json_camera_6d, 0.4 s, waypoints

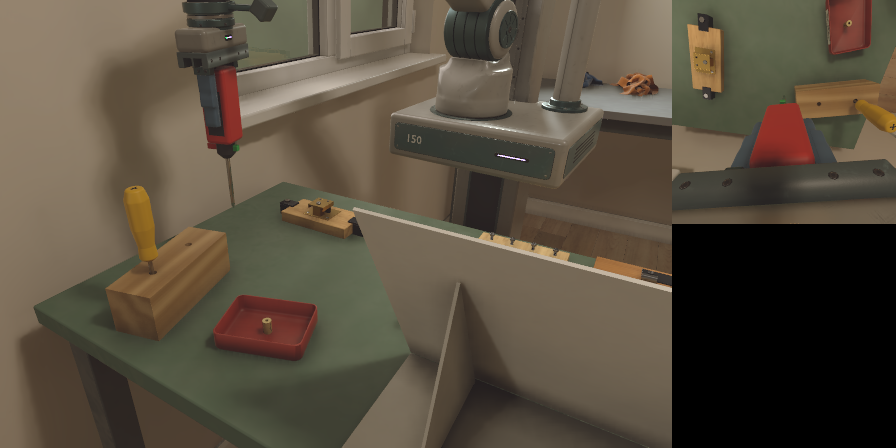R -168 -163 711, 1 89 46, -33 43 -84, 42. Base. Camera 426, -1 -90 -45
{"arm": {"position": [-0.168, -0.163, 0.711], "rotation": [0.945, 0.138, -0.297, -0.327, 0.434, -0.839], "gripper": 0.042}, "base": [0.000, 0.000, 0.000]}

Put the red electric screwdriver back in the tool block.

{"arm": {"position": [-0.228, -0.140, 0.653], "rotation": [0.939, 0.148, -0.310, -0.343, 0.426, -0.837], "gripper": 0.032}, "base": [0.000, 0.000, 0.000]}
